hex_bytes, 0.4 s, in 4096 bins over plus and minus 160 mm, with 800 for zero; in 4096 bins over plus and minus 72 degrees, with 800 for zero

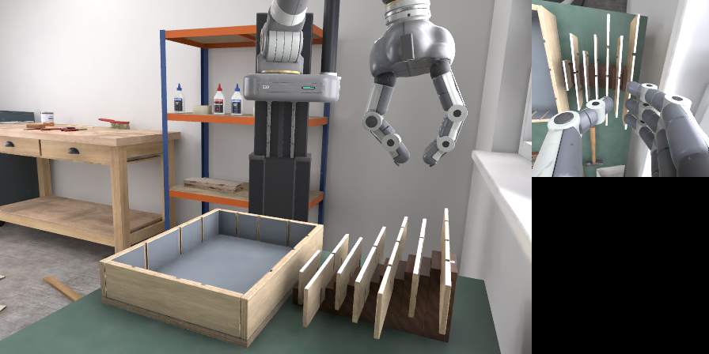R 222 61 559, 15 99 -6, 90 -16 -39, 18, tips 0 -24 175, 30 18 178, 0 18 178, -30 18 178. Camera 332, 0 19 98, 100 -3 0

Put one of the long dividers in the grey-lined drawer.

7C99C39EB7E77FB825E1C80080D7FC8008097FE8008097FE8008097FE
